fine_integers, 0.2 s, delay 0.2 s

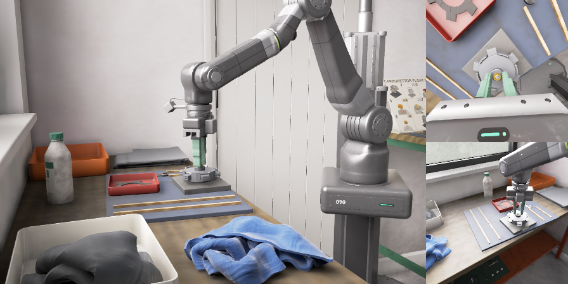R 394 -445 79, 0 0 -100, -100 8 0, 22. Camera 1455 -118 312, -95 -26 -16, -26 97 -1
39436,-44523,7928,21301,-23068,-10,2196

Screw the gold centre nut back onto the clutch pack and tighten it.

39386,-44530,7951,21287,-23083,-25,0
